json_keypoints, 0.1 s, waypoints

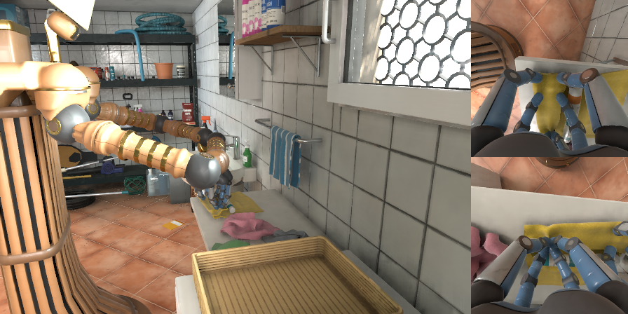R 606 -55 38, 0 0 -100, 68 73 0, 2, tips 0 -11 179, 9 0 178, -1 11 178, -13 3 180. L 597 116 28, 0 1 -100, 68 73 0, 48, tips 0 34 179, 33 0 179, 0 -34 179, -34 0 179. Base. Camera 264 -1393 611, 29 92 -25, 95 -31 -1
{"right": {"points": [606.5, -55.3, 157.9, 598.7, -62.9, 37.9, 613.9, -46.6, 38.0], "thumb": [0.0, -10.5, 178.7], "index": [8.8, 0.4, 178.3], "middle": [-1.0, 11.4, 178.0], "ring": [-12.7, 2.8, 179.6]}, "left": {"points": [597.7, 115.3, 147.6, 620.4, 140.6, 27.6, 574.0, 91.2, 27.6], "thumb": [0.0, 33.8, 178.9], "index": [33.5, 0.3, 178.7], "middle": [0.1, -33.6, 179.0], "ring": [-33.9, 0.0, 178.6]}, "base": [0.0, 0.0, 0.000]}

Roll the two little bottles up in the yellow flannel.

{"right": {"points": [606.8, -55.2, 157.6, 599.8, -62.1, 37.6, 613.4, -47.4, 37.7], "thumb": [0.0, 4.4, 169.5], "index": [-11.7, -0.1, 164.1], "middle": [0.0, -9.5, 164.8], "ring": [11.3, 0.1, 164.8]}, "left": {"points": [597.6, 114.9, 143.9, 620.2, 140.2, 23.9, 573.9, 90.9, 23.9], "thumb": [0.0, 34.3, 179.0], "index": [33.3, 0.4, 178.7], "middle": [0.3, -33.4, 179.0], "ring": [-34.6, -0.6, 178.6]}}
